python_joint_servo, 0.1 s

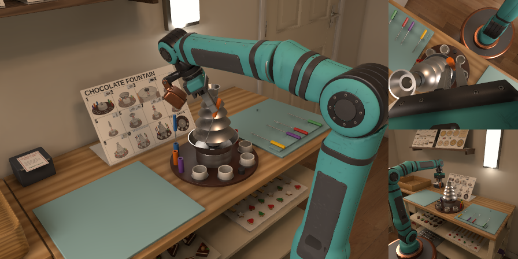R joints 11 -11 104 -20 106 -47, 449 -149 265, -38 -26 -89, -55 83 0, 12. Camera -136 676 729, 56 -69 -47, -79 -61 -5
arm.servo_j([0.189, -0.193, 1.823, -0.349, 1.848, -0.814])
arm.gripper.move(0.012)

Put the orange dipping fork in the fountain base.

arm.servo_j([0.079, -0.078, 1.764, -0.431, 1.896, -0.800])
arm.gripper.move(0.006)
